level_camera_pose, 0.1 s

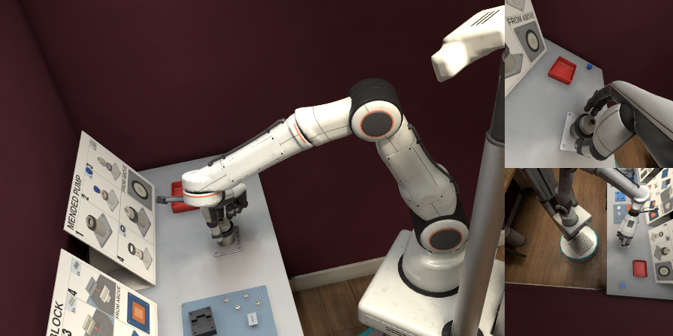R -222 1003 1014, -2 100 0, 14 0 99, 67, tips 21 22 177, 34 111 178, 9 111 178, -14 57 94, -30 55 85. Base. Camera 1069, -9 62 78, 99 14 0
R444751504498600500514500599067t500500500i500500500m500500500r500500500l500500500 B500500500

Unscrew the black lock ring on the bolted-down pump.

R445751503500600500555500584067t500499500i499499500
